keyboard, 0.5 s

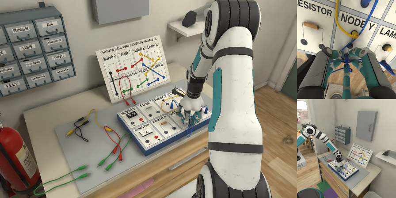R 201 731 744, 0 100 0, 100 0 -9, 31, tips 0 -24 147, 23 -8 147, 13 19 147, -13 19 146, -23 -8 147. Base. Camera 811, 1 63 77, 100 -1 0

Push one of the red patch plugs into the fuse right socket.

> r61
